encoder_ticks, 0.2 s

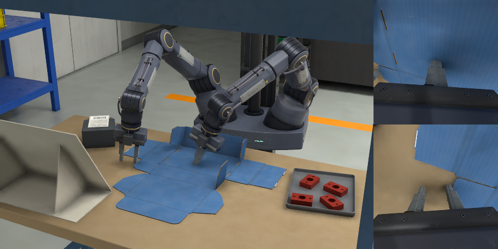R joints 7 46 0 67 -31 68 -5, 581 -338 18, -3 -14 -99, -17 98 -14, 39. L joints -19 56 14 77 -17 45 24, 530 -101 16, 6 -36 -93, 22 91 -34, 0. Torso joints 409. Base. Camera 2113 364 860, -88 -28 -39, -29 96 -1
2133,2575,2044,2809,1700,2818,1993,39,1836,2687,2204,2919,1860,2565,2325,0,409,0,0,2048

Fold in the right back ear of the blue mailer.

2124,2557,2051,2799,1712,2843,1988,40,1836,2698,2198,2922,1854,2552,2326,0,409,0,0,2048
